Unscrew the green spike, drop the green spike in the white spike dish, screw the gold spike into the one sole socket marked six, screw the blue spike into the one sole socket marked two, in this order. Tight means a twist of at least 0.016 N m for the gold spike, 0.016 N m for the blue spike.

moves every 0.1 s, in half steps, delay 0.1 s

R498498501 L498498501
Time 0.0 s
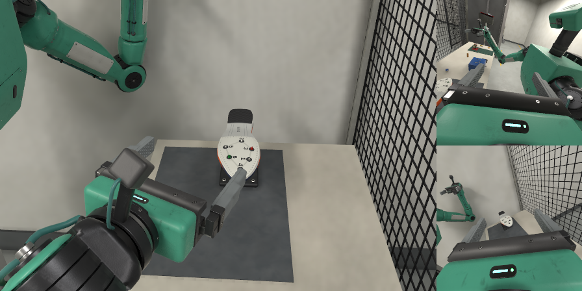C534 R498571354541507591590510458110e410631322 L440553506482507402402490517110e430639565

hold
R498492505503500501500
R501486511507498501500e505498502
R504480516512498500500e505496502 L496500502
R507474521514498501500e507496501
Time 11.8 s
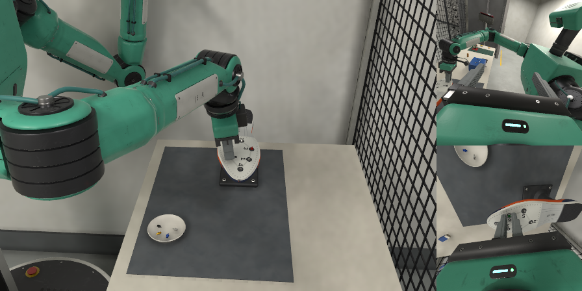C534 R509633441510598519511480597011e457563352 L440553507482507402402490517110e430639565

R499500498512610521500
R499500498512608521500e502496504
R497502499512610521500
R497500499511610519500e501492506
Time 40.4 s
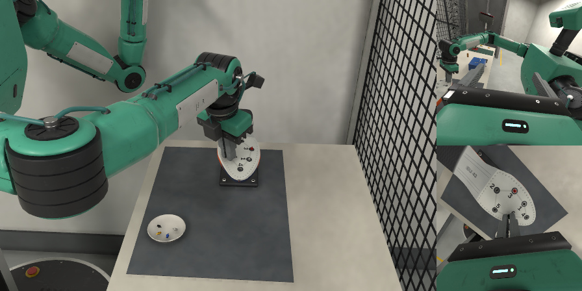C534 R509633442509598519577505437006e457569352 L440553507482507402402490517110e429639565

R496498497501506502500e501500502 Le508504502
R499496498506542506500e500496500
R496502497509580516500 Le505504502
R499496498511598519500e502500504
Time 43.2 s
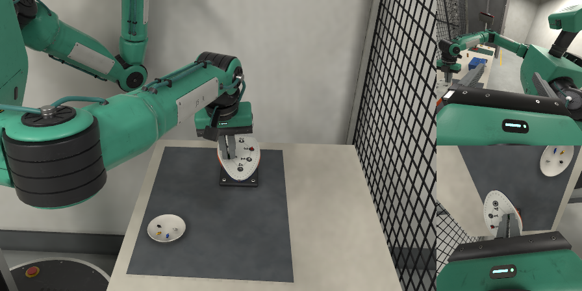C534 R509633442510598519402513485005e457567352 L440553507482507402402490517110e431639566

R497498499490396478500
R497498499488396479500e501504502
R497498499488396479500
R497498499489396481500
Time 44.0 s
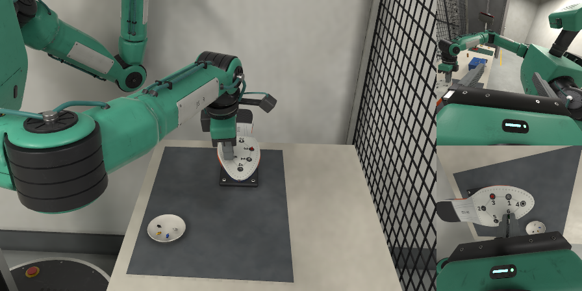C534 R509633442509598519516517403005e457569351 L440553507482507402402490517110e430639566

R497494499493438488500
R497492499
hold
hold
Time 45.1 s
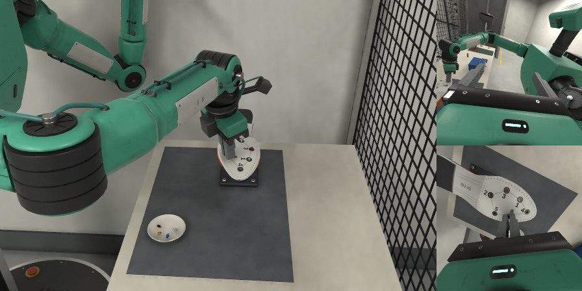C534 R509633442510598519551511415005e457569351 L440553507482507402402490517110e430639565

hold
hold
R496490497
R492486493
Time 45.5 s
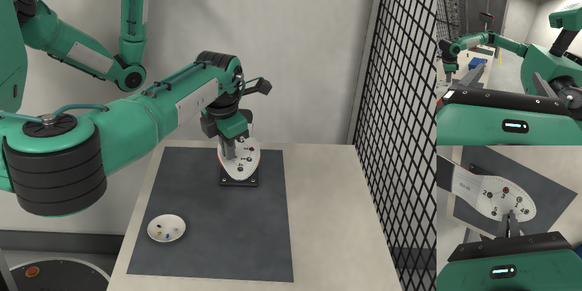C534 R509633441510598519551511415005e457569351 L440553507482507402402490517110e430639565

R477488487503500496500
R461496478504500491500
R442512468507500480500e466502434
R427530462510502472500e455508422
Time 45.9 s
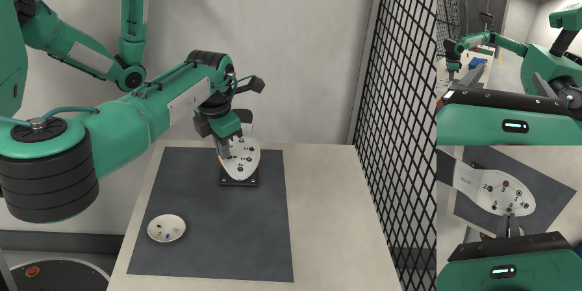C534 R504631438515597521552510415005e453568342 L440553507482507402402490517110e429639565

R421546464512502468500e451528419
R425554468514502467500e449548428 Le501500497
R430562472516502466500
R434574475514502467500
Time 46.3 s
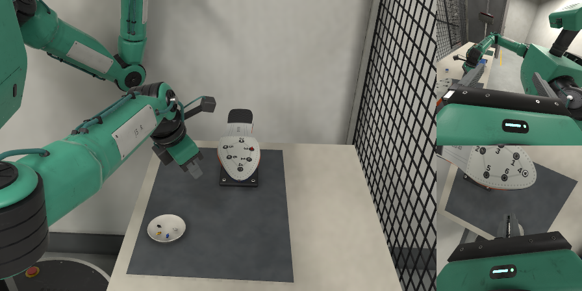C534 R488641431538588529552505415005e442577326 L439553507482507402402490517110e430640565

R445572478512502468500
R451576481513502470500
R461570487512502473500
R473556492508500477500
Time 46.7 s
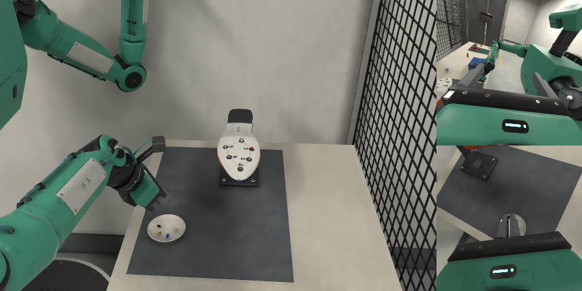C534 R477658427556575536552502414005e431596318 L440553507482507402402490517110e430639565

R486538496505500484500
R495524498504500491500
hold
R498502501
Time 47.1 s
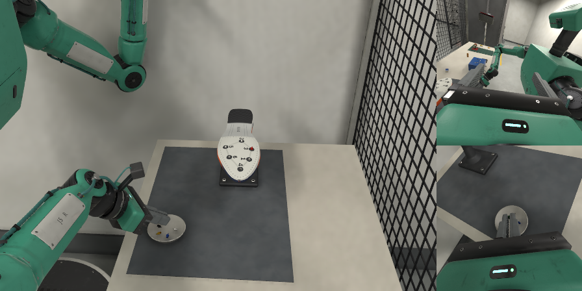C534 R474666426563567538552500414005e426603317 L440553507482507402402490517110e430639565

hold
hold
R499498498
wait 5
R499498503
hold
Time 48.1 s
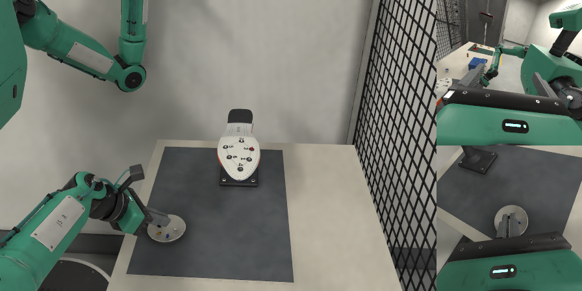C534 R474666426563567538552500414005e426603317 L440553507482507402402490517110e430639565

hold
hold
R503500510
R508502519
R511506524
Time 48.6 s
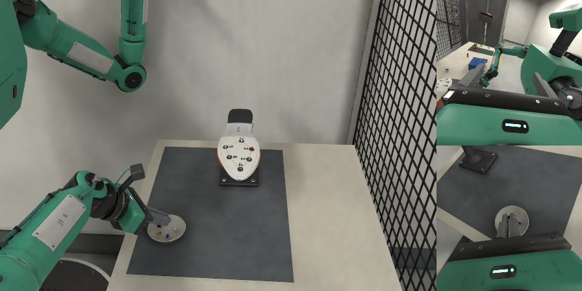C534 R475666428563567538552500414005e428604319 L439553507482507402402490517110e430639565

R508508523
R505512513
R501512506
R498510501
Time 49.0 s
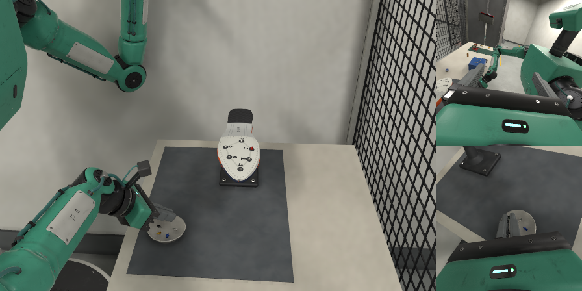C534 R477668432563568538552500414005e431606322 L440553507482507402402490517110e430639565

R498506501
hold
R499500498499502498514
R497500499499502498507
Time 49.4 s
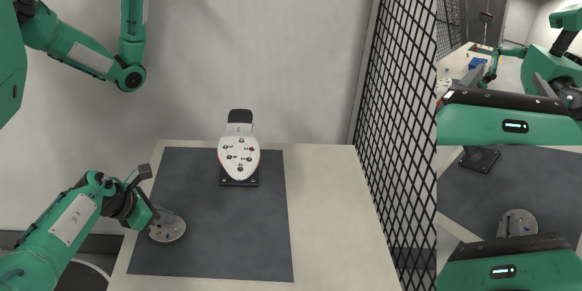C534 R477670432563567538551500414005e431607323 L440553507482507402402490517110e430639565

R497498499500500500500
hold
hold
hold
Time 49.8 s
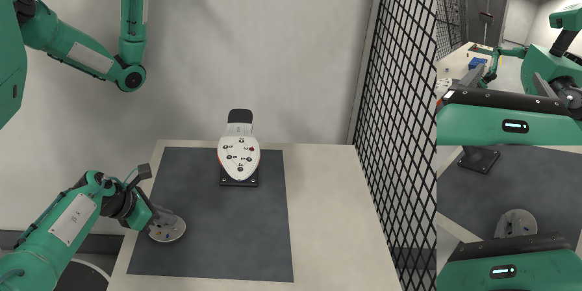C534 R477670432564567538551500414012e431607323 L440553507482507402402490517110e430639565

hold
hold
hold
hold
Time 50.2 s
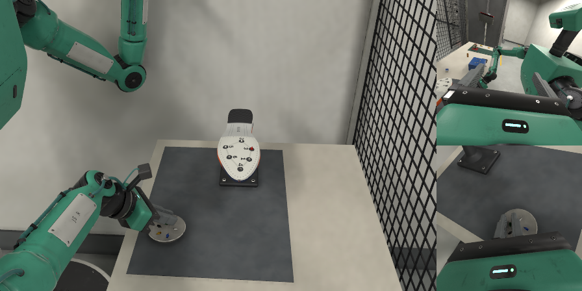C534 R477670432564567538551500414012e431607323 L440553507482507402402490517110e430639565

hold
hold
hold
hold
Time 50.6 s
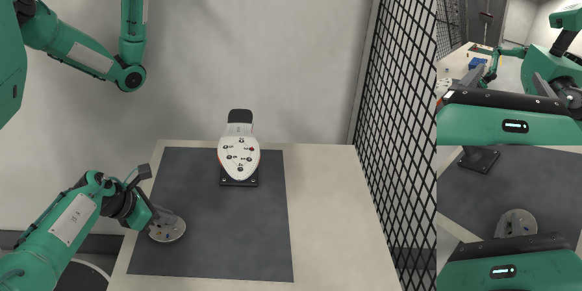C534 R477670432564567538551500414012e431607323 L440553507482507402402490517110e430639565

hold
R498494501
R496488497
R489484488503500494500
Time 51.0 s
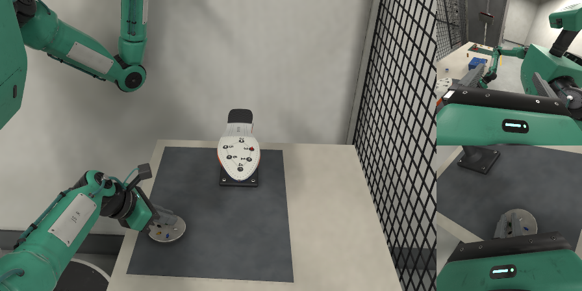C534 R477669432563567538551500414012e431607322 L440553507482507402402490517110e430639565

R478484476506500490513
R468488467508500486500
R469492464510500485500
R477498471508500489500
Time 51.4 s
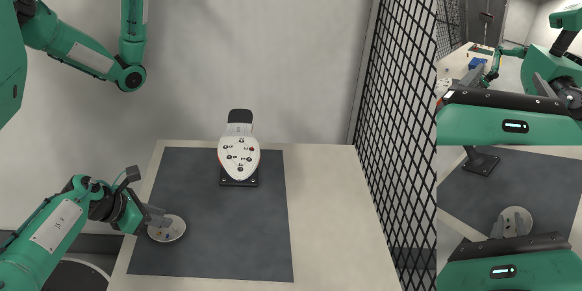C534 R472666426568561541551500414025e421608315 L440553507482507402402490517110e430639565

R488500482503500494500
R493500492
R496500497501500497500
hold
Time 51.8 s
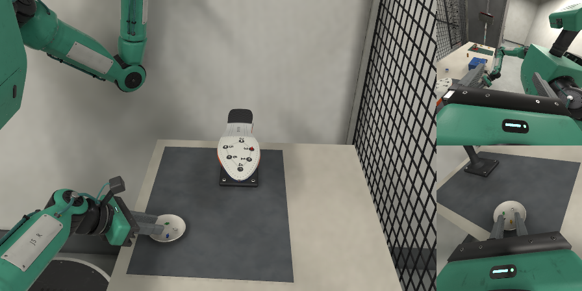C534 R470667423571557542551500414025e417609312 L440553507482507402402490517110e430639565

R500498500500500500500
R498498501
hold
hold
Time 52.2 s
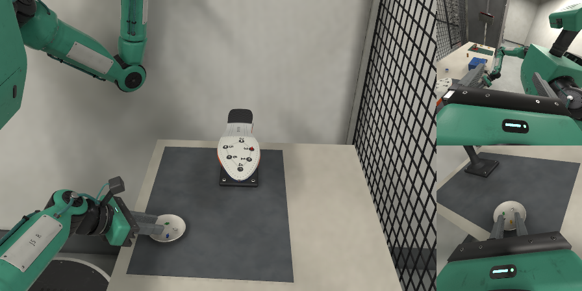C534 R470667423571556542551500414025e417609312 L440553507482507402402490517110e430639565

hold
R502506499500502500488
R503512501
R503514501500502500500
R500512500
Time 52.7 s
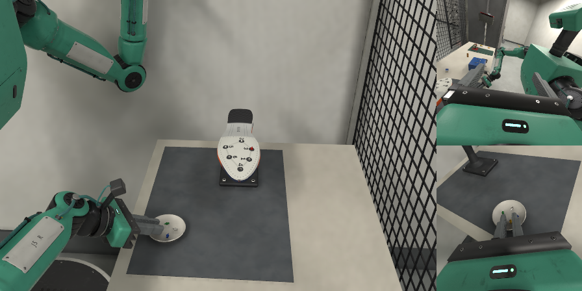C534 R471669423571557541550500414013e417610313 L440553507482507402402490517110e430639565

R498512501
R498508501
R497506499
hold
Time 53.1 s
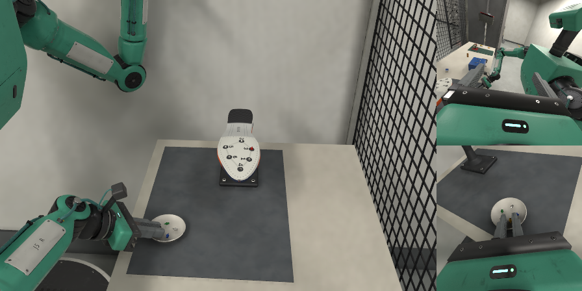C534 R471671423571556541550500413013e417612314 L440553507482507402402490517110e430639565

R499502498
hold
hold
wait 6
R497502499500500500488
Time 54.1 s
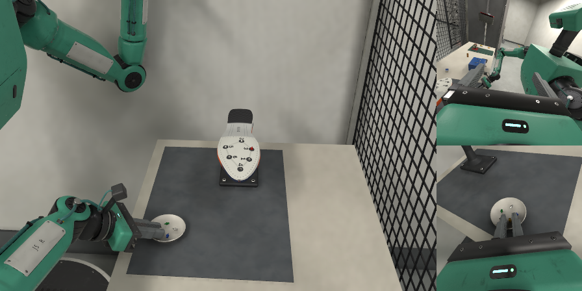C534 R471671423572556541550500413013e416612314 L440553507482507402402490517110e430639565

hold
hold
hold
hold
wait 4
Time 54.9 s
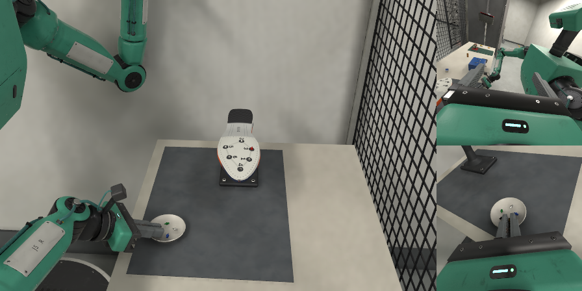C534 R471671423572556541550500413006e416612314 L440553507482507402402490517110e430639565

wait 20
R498500501
R497494499
R497486499499500503500
R500468500498502508500
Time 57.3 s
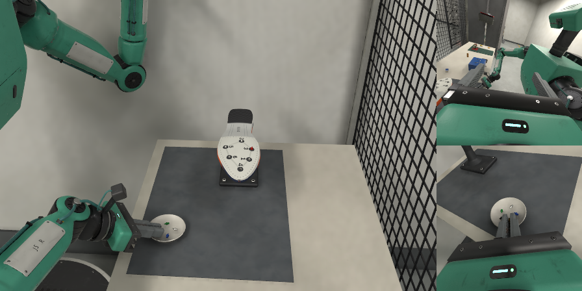C534 R471670423572556541550500413006e417611313 L440553507482507402402490517110e430639565

R504454503494502515500
R516440509491502525500
R531432515489502534500
R540432519486502537500
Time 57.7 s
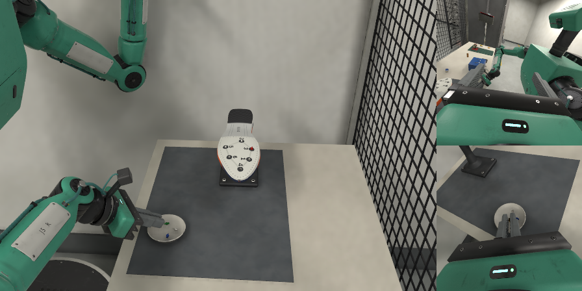C534 R473660424564567538548503413006e427599316 L439553506482507402402490517110e430639565

R544436522486502537500
R544440522486502537500
R545444523486502537500
R546446522486502537500
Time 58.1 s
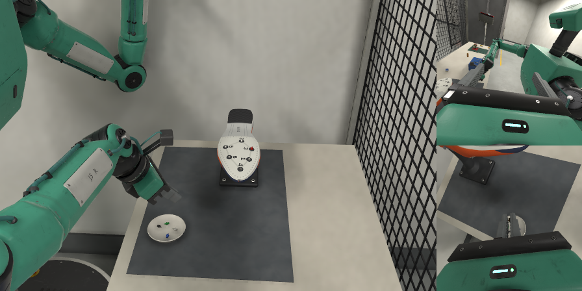C534 R483647429543585529546507411006e441580326 L440553507482507402402490517110e430639565

R547450524488504536500
R549454523489504538500
R549458523489502538500
R548462521488502536500
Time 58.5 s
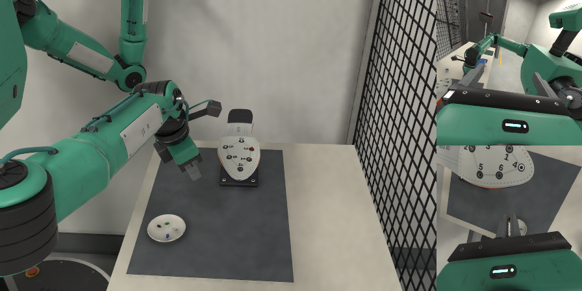C534 R494637434519596520541511410006e451571339 L440553507482507402402490517110e430639565

R549466523488502536500
R548470521487504534500
R546474521487504534500
R536482517489502531500e528492585
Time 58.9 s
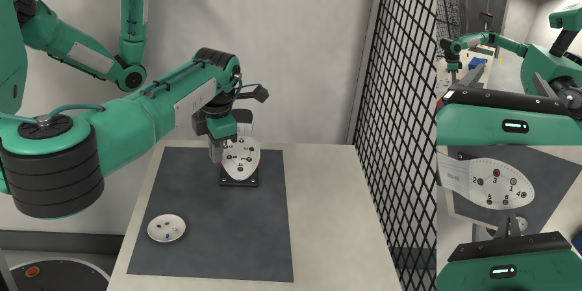C534 R505630439493599512536513408006e460568357 L440553507482507402402490517110e430639565

R526490511491502525500e522500574
R514494504493502515500
R503498501496500509500
R499500498
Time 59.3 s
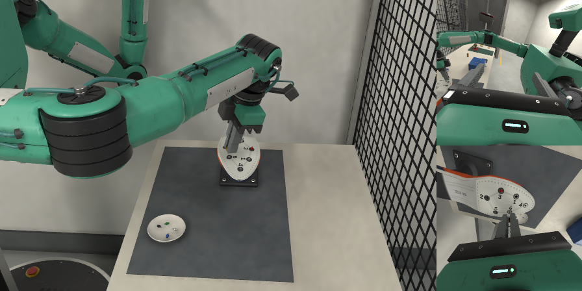C534 R510629441476597506533514407006e463568368 L440553507482507402402490517110e430639566

hold
hold
hold
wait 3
R497498495
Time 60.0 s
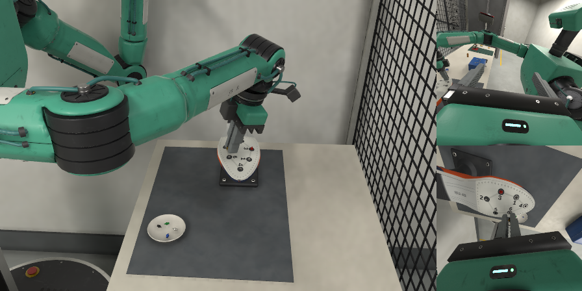C534 R510629442475597505533514407006e463568368 L440553507482507402402490517110e430639566

hold
hold
hold
R497504499
R499512498
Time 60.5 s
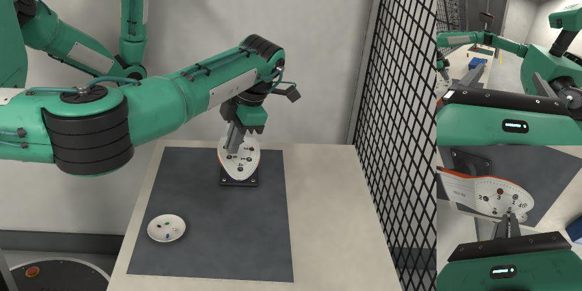C534 R510629441475597505533514407006e463569368 L440553507482507402402490517110e430639565

R499514498
R499510498
R497508499
R497506499
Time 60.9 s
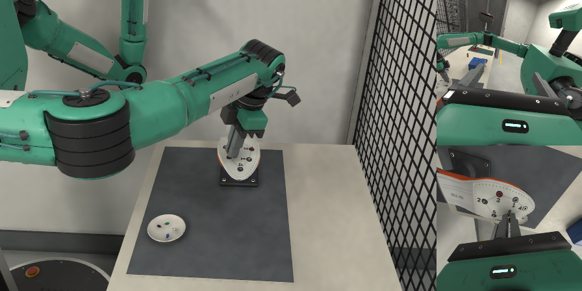C534 R510632441475597506533514407006e463570368 L440553507482507402402490517110e430639565

hold
hold
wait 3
R498500501
hold
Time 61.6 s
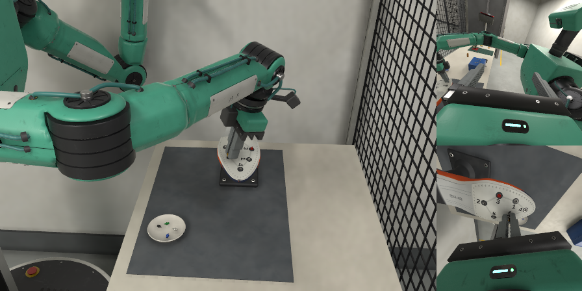C534 R510633442475597505533514407006e463571369 L440553507482507402402490517110e430639566

R498502501
R498502501501500497500
R497502499502502492500
R497502499506502485500
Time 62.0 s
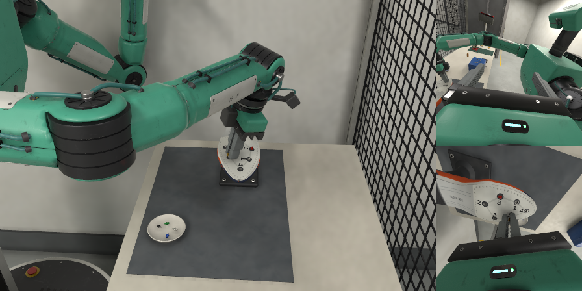C534 R511633442478597506533513407006e463571368 L440553507482507402402490517110e430639565

R496502497507502480500
R496502497508504477500e489490463
R496502497506502485500
hold
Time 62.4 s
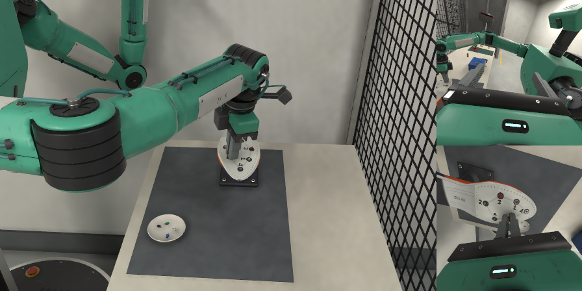C534 R511633442492599512533514407006e461569361 L440553507482507402402490517110e430639566

R496502497500500500500
hold
hold
R496498497
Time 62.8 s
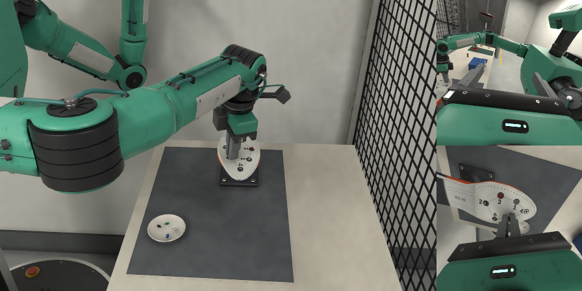C534 R511633442492599512533514407006e461569361 L440553507482507402402490517110e430639566

hold
hold
hold
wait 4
R496498497500500500514
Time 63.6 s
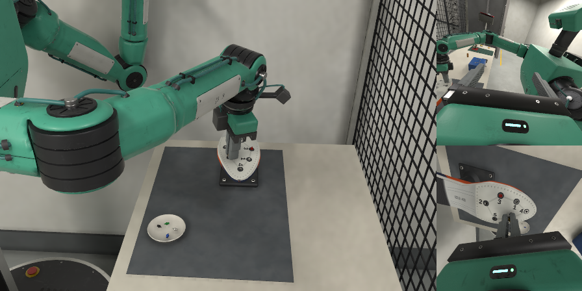C534 R511633442492599512533514407006e461569361 L440553507482507402402490517110e430639566

R496498497500500500506
hold
hold
hold
